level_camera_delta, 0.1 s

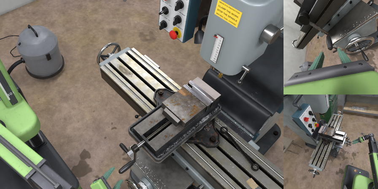R -101 1197 463, 30 57 77, 54 57 -63, 54. Camera 2047, 1 80 60, 100 -1 0

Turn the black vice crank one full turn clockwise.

R502502503499500500500
